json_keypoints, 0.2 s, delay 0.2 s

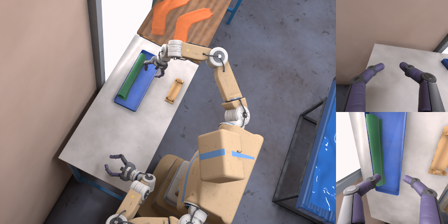R 523 -377 155, 24 11 -96, -97 -2 -24, 48, tips 0 -32 146, 0 32 147. L 479 150 108, 92 -9 -38, 0 -97 23, 33, tips 0 25 146, 0 -24 146. Base. Camera 282 463 1771, 3 -39 -92, -89 -44 15
{"right": {"points": [494.5, -390.4, 271.0, 556.1, -376.4, 163.4, 490.0, -377.5, 147.0], "thumb": [0.0, -32.4, 146.1], "index": [0.0, 32.2, 146.7]}, "left": {"points": [368.5, 160.8, 153.0, 479.1, 124.7, 113.8, 479.1, 175.9, 101.8], "thumb": [0.0, 24.9, 146.2], "index": [0.0, -24.3, 146.2]}, "base": [0.0, 0.0, 0.000]}

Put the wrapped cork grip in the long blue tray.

{"done": true}
